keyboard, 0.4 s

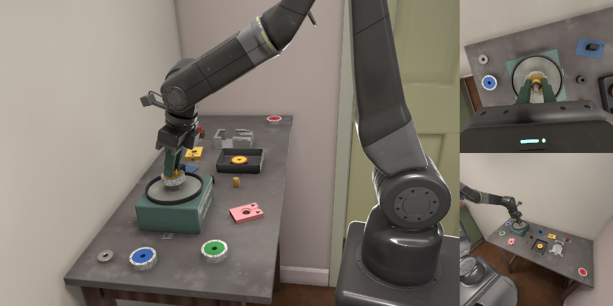R -167 414 784, -29 95 11, 33 0 94, 22. Base. Camera 1447, -3 44 90, 100 7 0

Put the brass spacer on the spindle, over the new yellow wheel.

> r5 z14
